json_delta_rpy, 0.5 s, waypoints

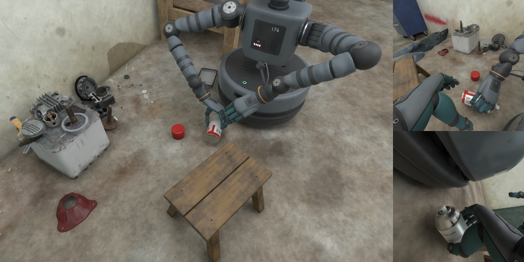R 321 -101 58, 43 20 -88, -29 95 8, 60, tips 16 11 125, 21 86 126, 4 85 125, -12 81 122, -27 81 110. L 345 -12 219, -26 -37 -89, -83 56 1, 92, tips 15 6 124, 21 -100 126, 4 -101 125, -13 -101 122, -28 -100 104. Camera 1088 224 972, -57 -32 -76, -49 87 0

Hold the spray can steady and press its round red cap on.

{"right": {"position": {"x": -5.3, "y": -4.9, "z": 33.9}, "rotation": {"roll": -1.4, "pitch": 18.7, "yaw": -5.7}, "grip": 0.47, "thumb": {"thumb_x": -1.0, "thumb_y": 30.0, "thumb_z": -6.0}, "index": {"index_x": 0.0, "index_y": -16.0, "index_z": -2.0}, "middle": {"middle_x": 0.3, "middle_y": -9.1, "middle_z": -1.2}, "ring": {"ring_x": 0.6, "ring_y": -4.3, "ring_z": -0.4}}, "left": {"position": {"x": -0.1, "y": 0.2, "z": -0.2}, "thumb": {"thumb_x": 0.0, "thumb_y": 0.5, "thumb_z": 0.3}, "index": {"index_x": 0.0, "index_y": 0.9, "index_z": -0.2}, "ring": {"ring_x": 0.0, "ring_y": -0.6, "ring_z": 0.0}}}
